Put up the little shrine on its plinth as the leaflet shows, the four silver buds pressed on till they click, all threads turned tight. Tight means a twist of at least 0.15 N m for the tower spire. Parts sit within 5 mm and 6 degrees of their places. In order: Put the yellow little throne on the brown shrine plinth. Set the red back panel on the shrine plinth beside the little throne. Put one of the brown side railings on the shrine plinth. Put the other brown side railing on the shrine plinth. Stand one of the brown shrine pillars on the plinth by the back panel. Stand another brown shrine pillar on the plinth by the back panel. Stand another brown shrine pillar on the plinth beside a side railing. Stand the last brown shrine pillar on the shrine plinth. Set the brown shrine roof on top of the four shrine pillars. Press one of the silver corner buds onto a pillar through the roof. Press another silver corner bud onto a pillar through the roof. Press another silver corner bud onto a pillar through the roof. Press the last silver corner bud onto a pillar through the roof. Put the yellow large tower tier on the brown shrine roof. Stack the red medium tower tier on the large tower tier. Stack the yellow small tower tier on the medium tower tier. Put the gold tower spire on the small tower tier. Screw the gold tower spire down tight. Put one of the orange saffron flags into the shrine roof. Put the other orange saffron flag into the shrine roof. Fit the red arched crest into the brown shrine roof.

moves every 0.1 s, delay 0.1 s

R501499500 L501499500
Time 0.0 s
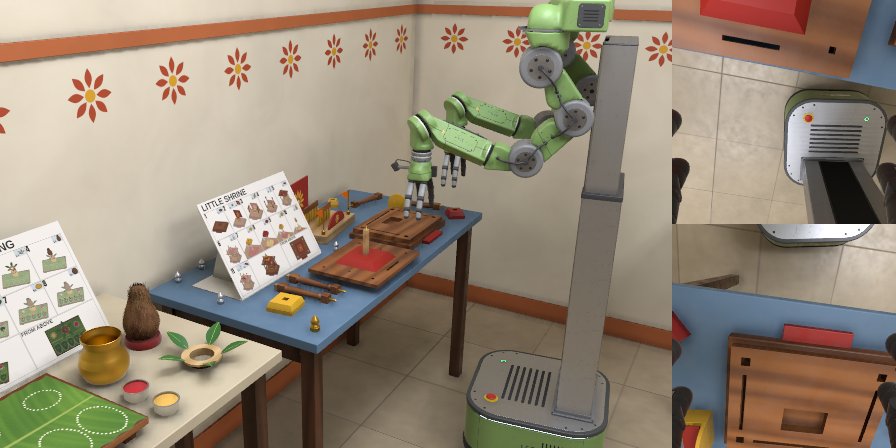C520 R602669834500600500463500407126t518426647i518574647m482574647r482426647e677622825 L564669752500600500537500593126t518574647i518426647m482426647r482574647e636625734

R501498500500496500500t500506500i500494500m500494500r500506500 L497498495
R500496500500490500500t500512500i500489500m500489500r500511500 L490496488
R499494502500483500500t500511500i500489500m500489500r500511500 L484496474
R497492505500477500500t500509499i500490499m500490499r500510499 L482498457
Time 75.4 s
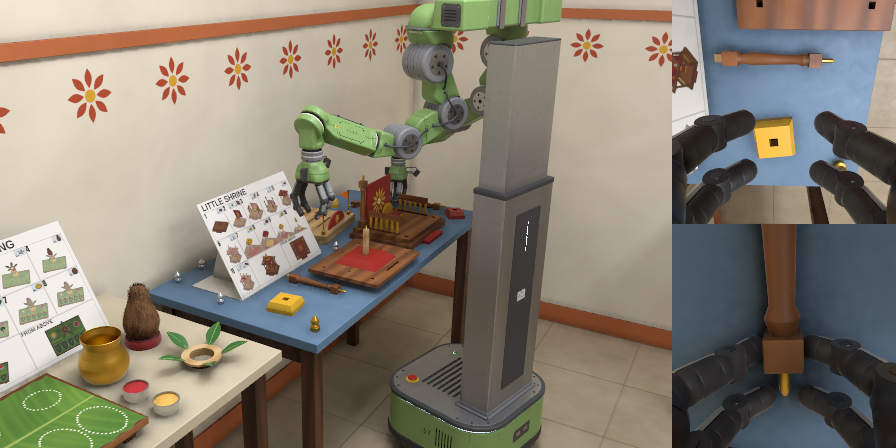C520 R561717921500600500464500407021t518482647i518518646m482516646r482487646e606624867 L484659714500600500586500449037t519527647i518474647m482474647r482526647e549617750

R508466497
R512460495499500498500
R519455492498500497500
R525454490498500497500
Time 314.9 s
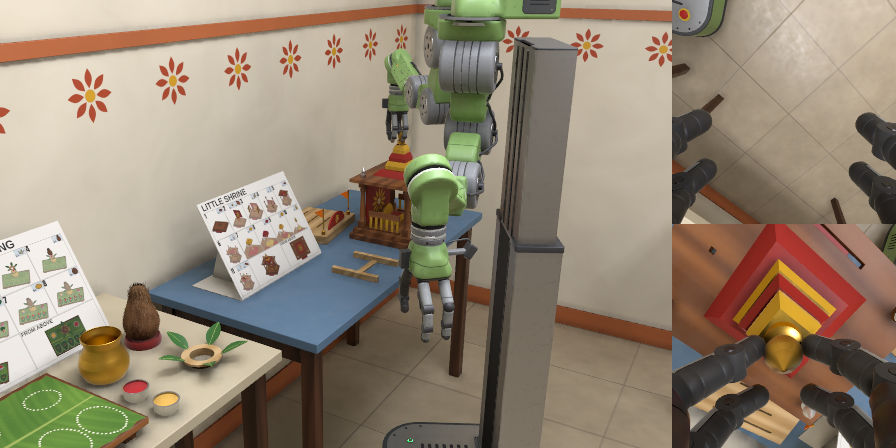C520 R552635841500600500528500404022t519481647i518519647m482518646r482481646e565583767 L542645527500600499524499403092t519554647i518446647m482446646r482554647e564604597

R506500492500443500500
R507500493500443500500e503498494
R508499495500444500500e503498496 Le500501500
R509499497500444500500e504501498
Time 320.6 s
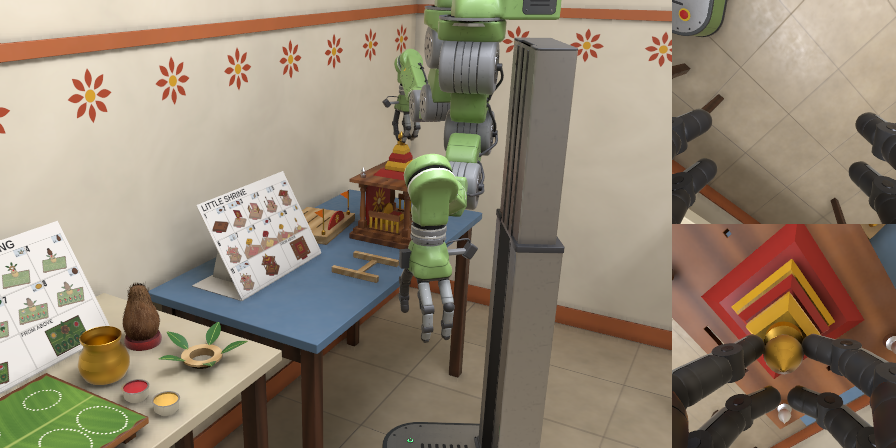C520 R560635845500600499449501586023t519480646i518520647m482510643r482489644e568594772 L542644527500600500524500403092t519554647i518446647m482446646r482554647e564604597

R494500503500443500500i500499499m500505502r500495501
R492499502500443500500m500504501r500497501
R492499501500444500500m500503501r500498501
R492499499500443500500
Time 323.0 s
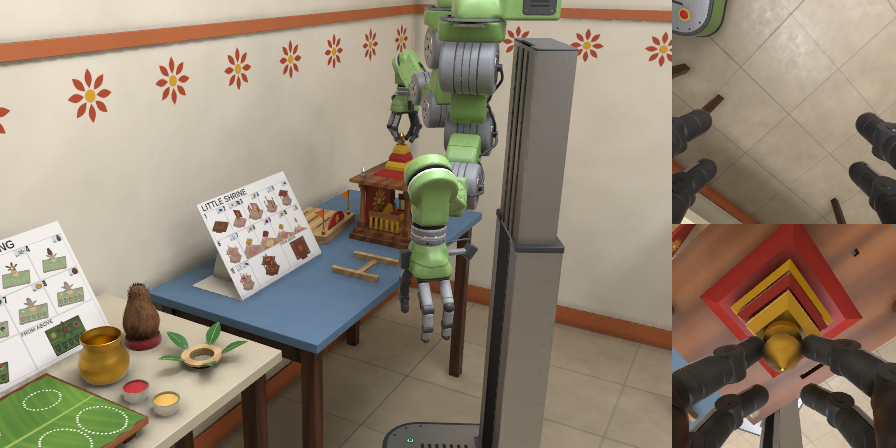C520 R558635838500600500592500540021t518481646i518519646m482519646r482481646e568581762 L542645527500600500524500403092t519554647i518446647m482446646r482554647e564604597

R500500499500505500500t500505500i500496500m500496500r500504500
R498499499500516500500
R496499499500529500500t500499500i500499500m500496500r500504500
R494500499500542500500t500502499i500498500m500499500r500501500
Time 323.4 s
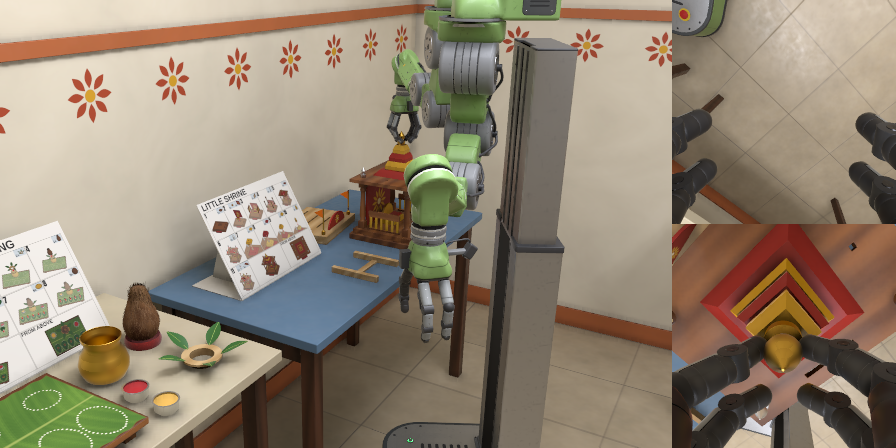C520 R558635838500600500596500529018t518483647i518517647m482516646r482484646e568581762 L542645527500600500524500403092t519554647i518446647m482446646r482554647e564604597

R493499500500552500500t500510496i500487495m500489495r500512495
R493499502500556500500t500519492i500475489m500478489r500522489
R493500504501557500500t500524489i500468483m500472485r500528485
R494500505501556500500m500480489r500520489
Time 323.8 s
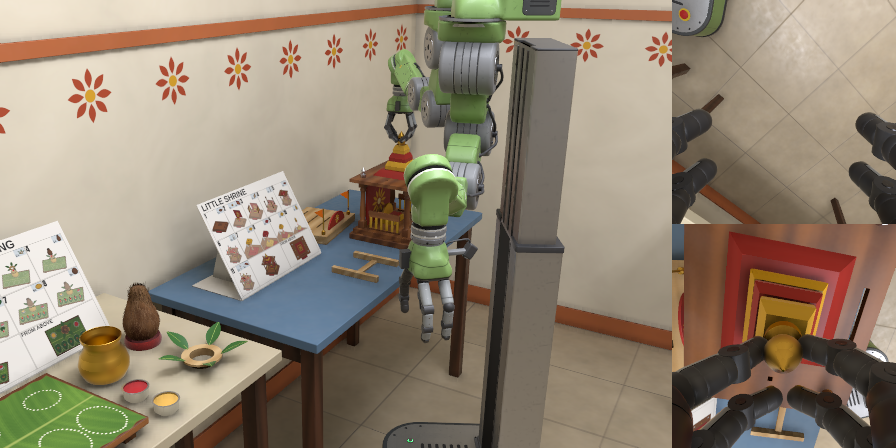C520 R554635839500600499591499458015t518484646i518516646m482506642r482494643e567585764 L542645527500600500524500403092t519554647i518446647m482446646r482554647e564604597

R495500506500557500500i500468483m500480489r500520489
R497500507500557500500
R499501508501557500500
R501501508501557500500
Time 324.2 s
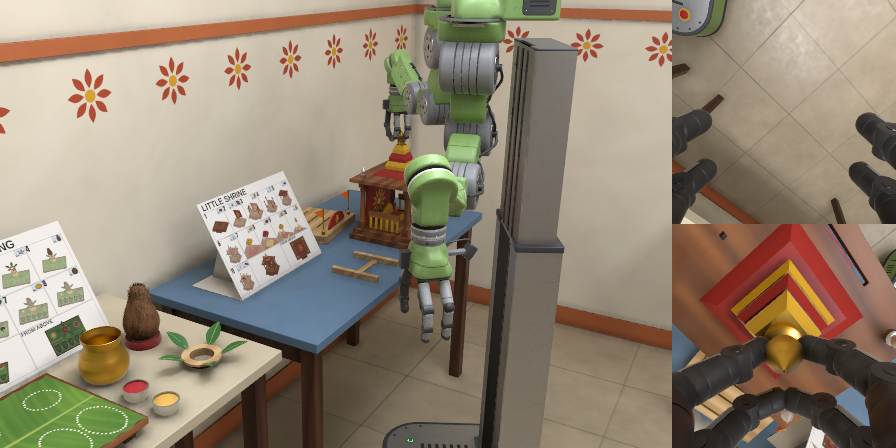C520 R552635841501600499527499404014t518486646i518516646m482505642r482495642e565589768 L542645527500600500524500403092t519554647i518446647m482446646r482554647e564604597

R503501507501556501500
R504501507501556500500
R506501506500557500500i500469484m500481489r500519489
R507501505501557500500
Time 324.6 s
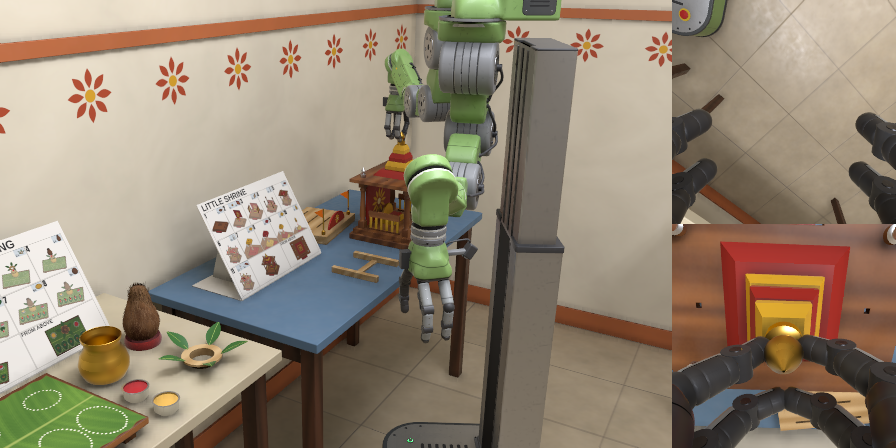C520 R553635845500600499445500416014t518485646i518516646m482505642r482495642e565592772 L542645527500600500524500403092t519554647i518446647m482446646r482554647e564604597

R508501504501557500500
R509501502500557500500
R509501500500557499500
R509501498500556499500
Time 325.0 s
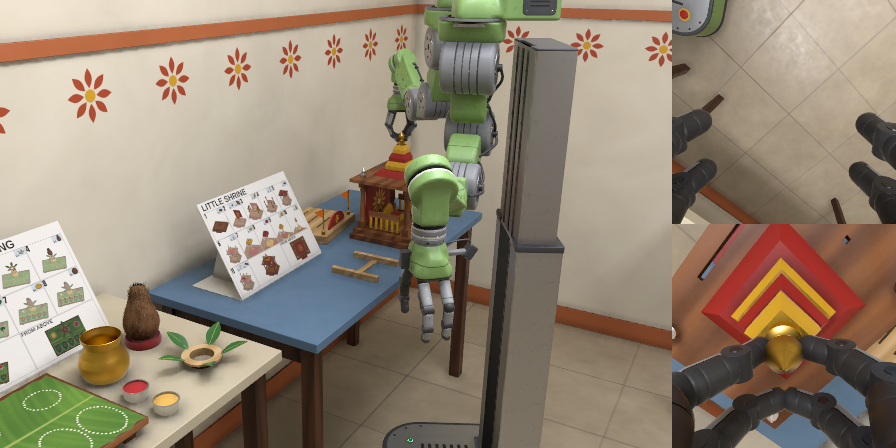C520 R556635847499600499401499487014t518486646i518516646m482505642r482495642e566595774 L542645526500600500524500403092t519554647i518446647m482446646r482554647e564604597

R509501497501556499500e504506497
R508501495500557499500e503502494 Le500500500
R507501493500557500500
R505501492500557500500
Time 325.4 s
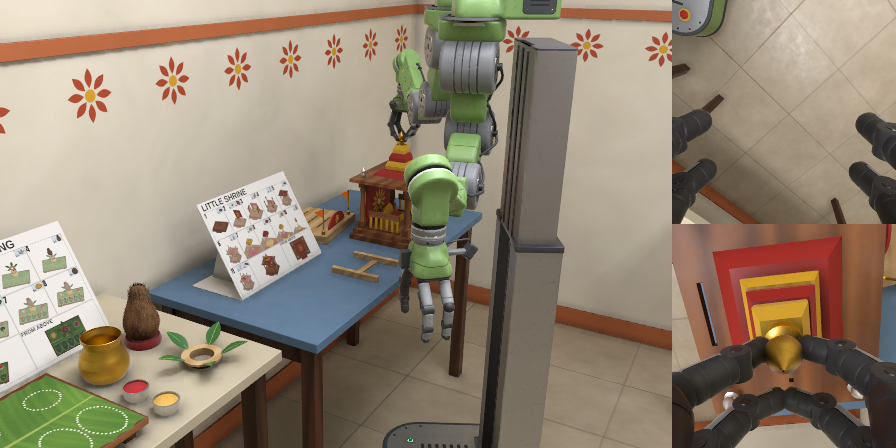C520 R559635846500600500425500566014t518485646i518516646m482505642r482495642e568597773 L542645527500600500524500403092t519554647i518446647m482446646r482554647e564604597

R504501492499557499500
R502501491499556499500
R500501491500556500500
R498501491499557500500
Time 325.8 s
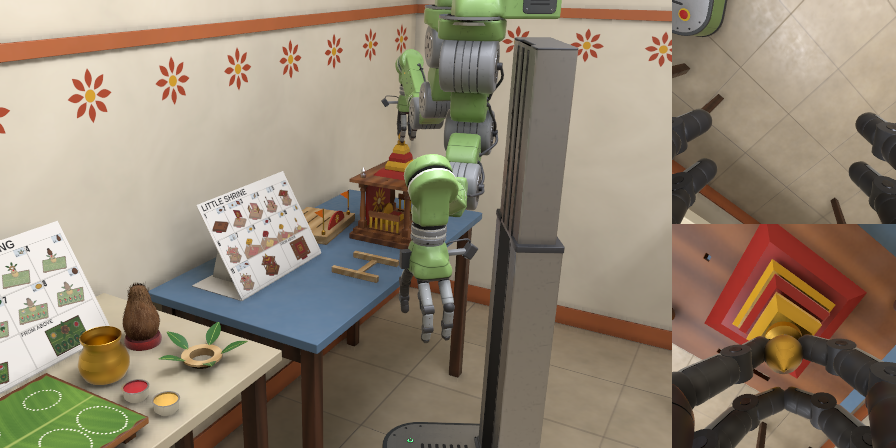C520 R561635842500600500501500600014t518485646i518516646m482505642r482495642e569601771 L542645526500600500524499403092t519554647i518446647m482446646r482554647e564604597

R497501492499553500500
R498501495499533500500
R500501498499512500500
hold
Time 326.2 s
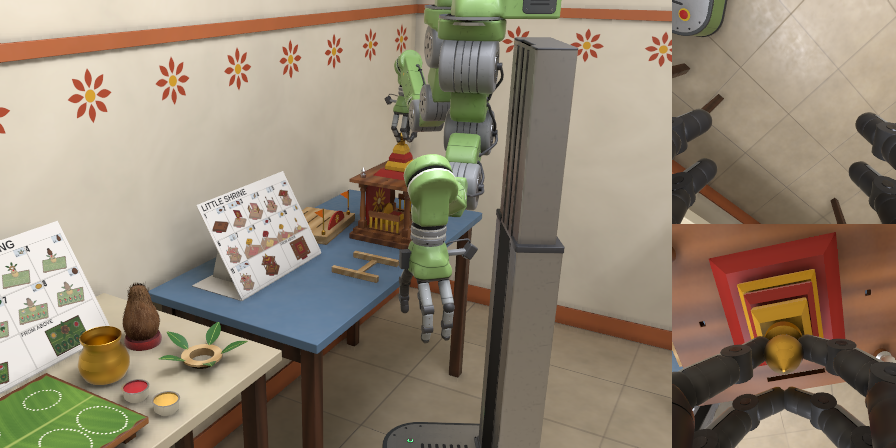C520 R560636840500600501566499575014t518486646i518516646m482505642r482495642e568601768 L542645526500600500524500403092t519554647i518446647m482446646r482554647e564604597

hold
R501500500499498500500t500516493i499476489m500486493r500515493
R502499500499494500500t500506498i500491497m500495498r500505498
R503499502500483500500t500499500i500501500m500501500r500499500
